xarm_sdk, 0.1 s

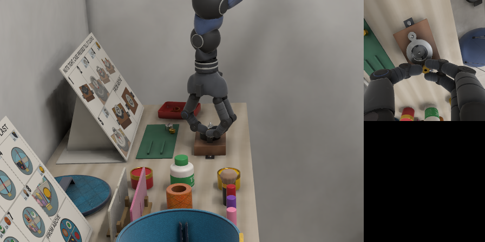R 721 -288 853, 0 0 -100, -94 33 0, 3, tips 0 -15 158, 15 10 159, -15 11 159. Base. Camera 495 1182 1459, 19 -92 -36, -98 -18 -5
arm.set_servo_cartesian([720.9, -288.3, 853.4, 179.9, -0.1, -109.4])
arm.set_gripper_position(18)
arm.move_thumb(0.0, -15.2, 157.9)
arm.move_index(15.2, 10.2, 159.5)
arm.move_middle(-15.2, 10.8, 159.2)
base.move(0.0, 0.0, 0.0)

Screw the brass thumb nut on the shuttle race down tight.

arm.set_servo_cartesian([720.6, -288.5, 854.0, 179.8, 0.0, -133.4])
arm.set_gripper_position(0)
arm.move_thumb(0.0, -10.3, 155.2)
arm.move_index(15.2, 7.1, 157.7)
arm.move_middle(-15.2, 6.8, 157.3)
